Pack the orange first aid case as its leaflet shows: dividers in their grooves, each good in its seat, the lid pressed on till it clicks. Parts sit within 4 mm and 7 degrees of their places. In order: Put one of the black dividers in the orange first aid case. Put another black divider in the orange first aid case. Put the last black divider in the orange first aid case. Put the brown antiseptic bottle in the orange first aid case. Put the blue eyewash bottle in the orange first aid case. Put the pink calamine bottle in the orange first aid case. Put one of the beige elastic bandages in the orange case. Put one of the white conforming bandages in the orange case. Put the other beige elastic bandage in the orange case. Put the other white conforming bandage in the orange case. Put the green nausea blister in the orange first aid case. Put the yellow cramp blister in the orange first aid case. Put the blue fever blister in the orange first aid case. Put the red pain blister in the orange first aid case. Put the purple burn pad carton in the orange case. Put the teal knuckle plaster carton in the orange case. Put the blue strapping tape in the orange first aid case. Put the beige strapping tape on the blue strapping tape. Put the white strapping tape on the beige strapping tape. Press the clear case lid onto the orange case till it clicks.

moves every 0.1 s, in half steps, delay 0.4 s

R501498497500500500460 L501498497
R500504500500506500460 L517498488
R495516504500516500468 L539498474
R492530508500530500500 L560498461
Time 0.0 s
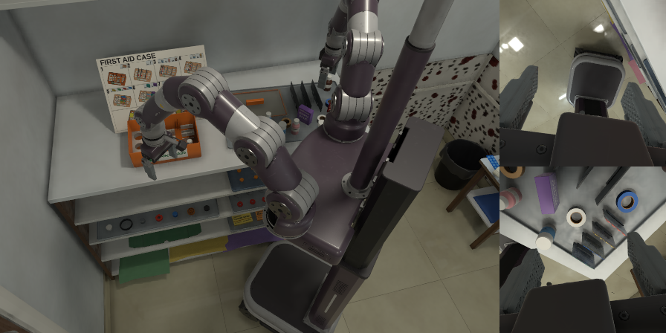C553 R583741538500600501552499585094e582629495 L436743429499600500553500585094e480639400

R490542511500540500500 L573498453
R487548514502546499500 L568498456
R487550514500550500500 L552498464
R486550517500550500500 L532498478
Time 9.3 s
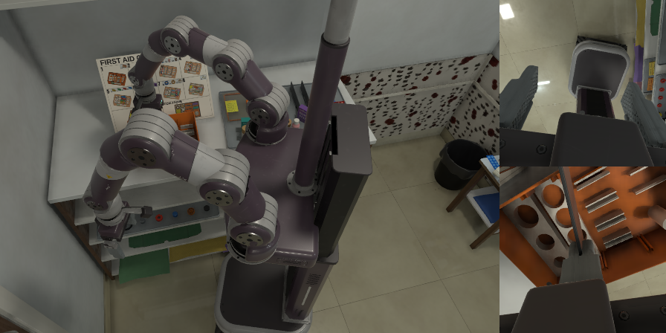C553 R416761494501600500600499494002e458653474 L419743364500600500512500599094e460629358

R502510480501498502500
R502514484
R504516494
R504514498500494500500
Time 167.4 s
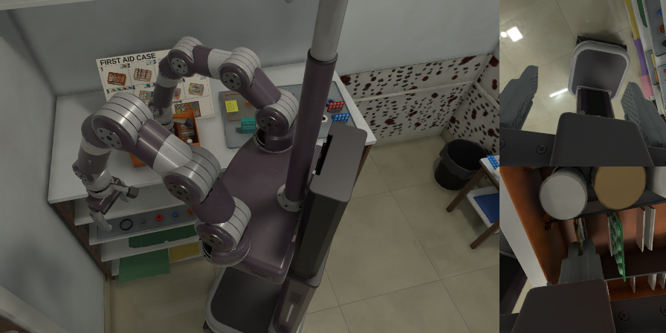C553 R429781481499600500477500597003e462664466 L408743384500600500537500593094e446629368

hold
R502478499
R502458499
R502440499
R504432500500500500538
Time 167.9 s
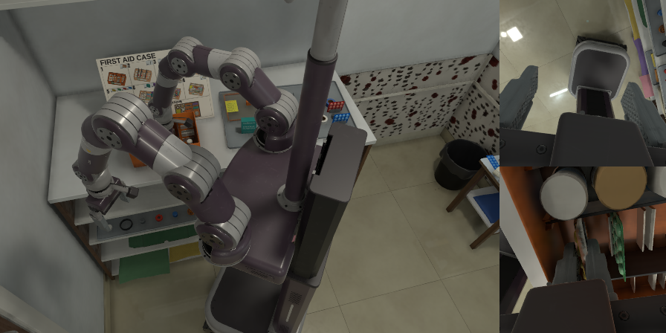C553 R429781480499600500477500597012e462664466 L408743384500600500537500593094e446629368

R525436509
R554446518
R585464531500502500500
R610480538
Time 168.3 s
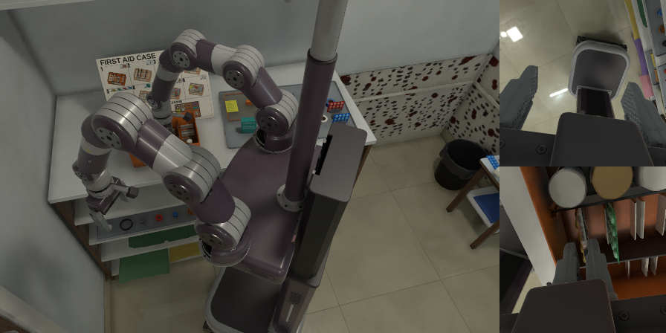C553 R429773480499600500477500597012e464658465 L408743384500600500537500593094e446629368

R622488541499502498500
R622490541
R622490541
R620488542
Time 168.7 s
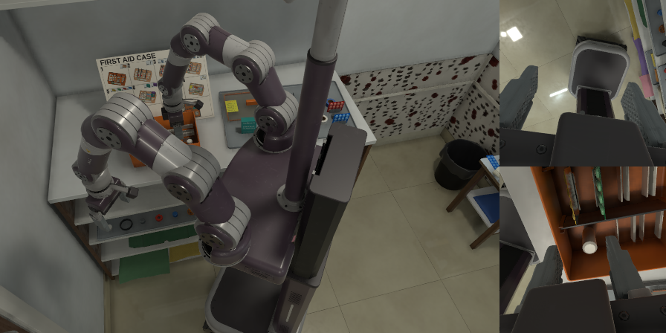C553 R443762485498600500478499598050e473646466 L408743384500600500537500593094e446629368

R620488540501502497500
R620490540
R622492541
R623492538499502498500
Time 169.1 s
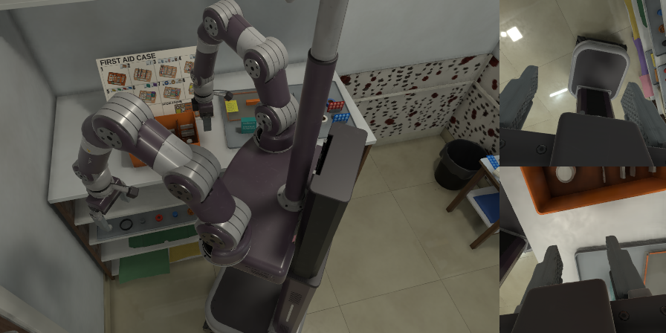C553 R469760495498600500479500598050e487640473 L408743384500600500537500593094e445629368

R625496531
R625500527501502497500
R625504522
R625506518
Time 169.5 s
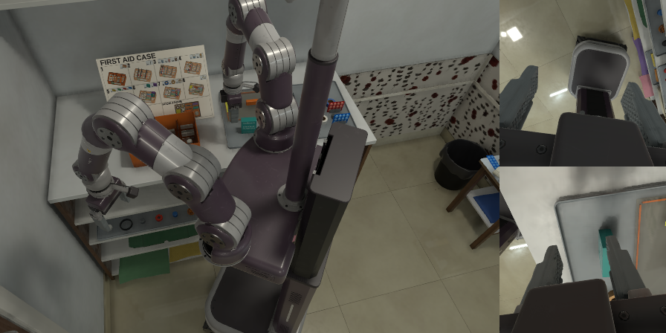C553 R494758504498600500480500598050e503636480 L408743384500600500537500593094e445629368

R628508515
R628510515501502497500
R627512513
R628512515
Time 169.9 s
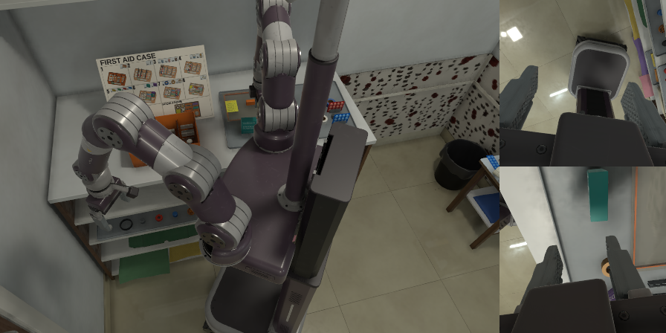C553 R521758510498600500481500598050e521636485 L408743384500600500537500593094e445629368

R627512513
R627514513
R627514513
R626512513
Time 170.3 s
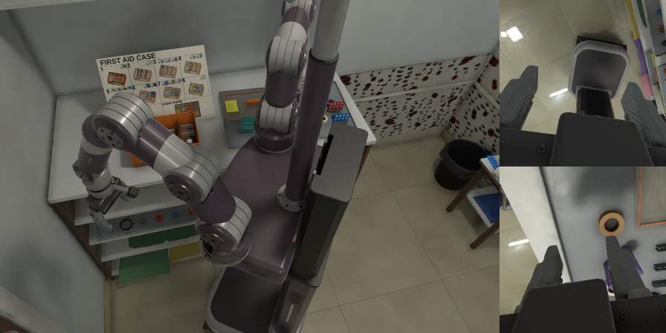C553 R548761514498600500482500598050e539639487 L408743384500600500537500593094e445629368

R627512513501502497500
R625512512
R618512512
R607510511
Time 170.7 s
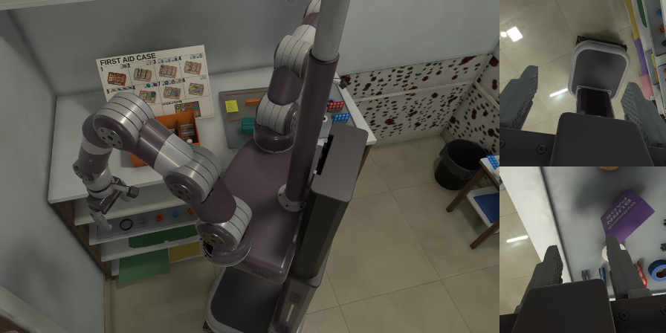C553 R575764517498600500482500598050e555646487 L408743384500600500537500593094e445629368

R582508508
R554506505
R527502502
hold
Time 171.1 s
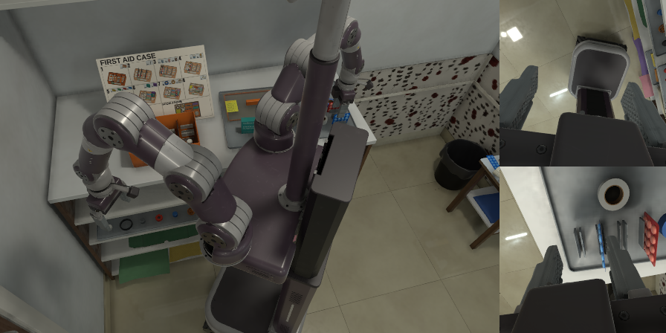C553 R600766520499600500482500598050e569655487 L408743384499600500537500593094e445629368

hold
hold
hold
hold
